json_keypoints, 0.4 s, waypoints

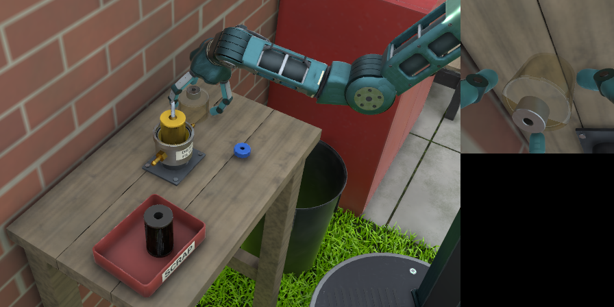R 590 -239 872, 32 -15 -94, -6 98 -18, 89, tips 0 -53 152, 46 26 152, -46 26 152. Camera 578 771 1676, -6 -72 -70, -100 3 5
{"arm": {"points": [552.1, -221.3, 984.2, 593.4, -293.0, 881.6, 587.2, -185.9, 862.2], "thumb": [0.0, -52.7, 152.0], "index": [45.7, 26.4, 152.0], "middle": [-45.9, 26.5, 152.0]}}

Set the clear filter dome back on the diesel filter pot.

{"arm": {"points": [551.9, -221.3, 976.0, 593.3, -293.4, 873.5, 587.1, -185.8, 853.9], "thumb": [0.0, -52.8, 152.0], "index": [46.0, 26.6, 152.1], "middle": [-46.1, 26.7, 152.0]}}
